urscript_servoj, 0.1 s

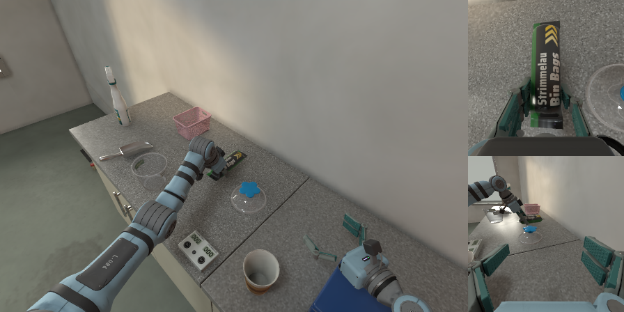R joints 55 -4 62 65 -75 120, 607 26 158, 37 91 -21, 93 -37 4, 120. L joints 67 24 42 9 -80 -16, 629 447 50, 48 17 -86, 8 -99 -15, 48. Torso joints 269. Camera 192 -27 707, 54 51 -67, 70 -71 3
servoj([0.9640, -0.0693, 1.0800, 1.1319, -1.3064, 2.1013]) # right
rq_move(1) # right
servoj([1.1768, 0.4137, 0.7342, 0.1619, -1.4048, -0.2857]) # left
rq_move(152) # left
set_torso([0.269])

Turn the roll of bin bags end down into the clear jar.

servoj([0.9622, -0.0696, 1.0852, 1.1304, -1.3074, 2.1040]) # right
servoj([1.1202, 0.4554, 0.9400, 0.1199, -1.5224, -0.3467]) # left
rq_move(185) # left
